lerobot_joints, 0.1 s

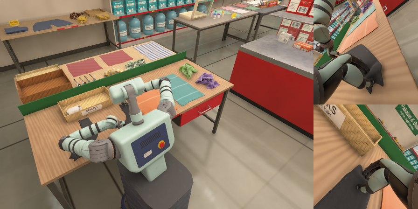R joints 95 66 -87 104 -148 68 -121, 629 -204 764, 0 0 -100, 100 -5 0, 26, tips 12 19 105, 17 59 105, 3 57 105. L joints 78 40 -68 132 69 -85 70, 382 -35 763, 1 -1 -100, -48 88 -1, 22, tips 12 -22 104, 18 -57 106, 4 -57 105. Torso joints 111. Base. Camera -510 396 1814, 58 -50 -64, -65 -76 0
{"right_j1.pos": 95.3, "right_j2.pos": 66.4, "right_j3.pos": -86.5, "right_j4.pos": 103.6, "right_j5.pos": -147.7, "right_j6.pos": 68.4, "right_j7.pos": -121.3, "right_grip.pos": 33, "right_thumb_x.pos": 12.3, "right_thumb_y.pos": 19.0, "right_thumb_z.pos": 104.7, "right_index_x.pos": 17.2, "right_index_y.pos": 59.0, "right_index_z.pos": 105.1, "right_middle_x.pos": 3.1, "right_middle_y.pos": 56.9, "right_middle_z.pos": 105.0, "left_j1.pos": 78.3, "left_j2.pos": 40.3, "left_j3.pos": -68.2, "left_j4.pos": 132.5, "left_j5.pos": 68.7, "left_j6.pos": -84.7, "left_j7.pos": 70.3, "left_grip.pos": 28, "left_thumb_x.pos": 12.4, "left_thumb_y.pos": -21.9, "left_thumb_z.pos": 104.3, "left_index_x.pos": 17.7, "left_index_y.pos": -56.8, "left_index_z.pos": 105.6, "left_middle_x.pos": 3.5, "left_middle_y.pos": -57.1, "left_middle_z.pos": 105.1, "t1.pos": 111.2, "forward.pos": 0.0, "left.pos": 0.0, "turn_left.pos": 0.0}

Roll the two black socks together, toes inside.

{"right_j1.pos": 95.1, "right_j2.pos": 66.6, "right_j3.pos": -86.6, "right_j4.pos": 104.2, "right_j5.pos": -148.2, "right_j6.pos": 68.7, "right_j7.pos": -120.8, "right_grip.pos": 22, "right_thumb_x.pos": 12.3, "right_thumb_y.pos": 24.0, "right_thumb_z.pos": 104.7, "right_index_x.pos": 18.2, "right_index_y.pos": 55.0, "right_index_z.pos": 105.1, "right_middle_x.pos": 3.2, "right_middle_y.pos": 51.9, "right_middle_z.pos": 105.0, "left_j1.pos": 78.2, "left_j2.pos": 40.0, "left_j3.pos": -68.4, "left_j4.pos": 131.9, "left_j5.pos": 68.6, "left_j6.pos": -84.5, "left_j7.pos": 70.0, "left_grip.pos": 19, "left_thumb_x.pos": 12.4, "left_thumb_y.pos": -24.9, "left_thumb_z.pos": 104.3, "left_index_x.pos": 17.7, "left_index_y.pos": -50.8, "left_index_z.pos": 105.6, "left_middle_x.pos": 3.5, "left_middle_y.pos": -52.1, "left_middle_z.pos": 105.1, "t1.pos": 110.8, "forward.pos": 0.0, "left.pos": -0.2, "turn_left.pos": 0.0}
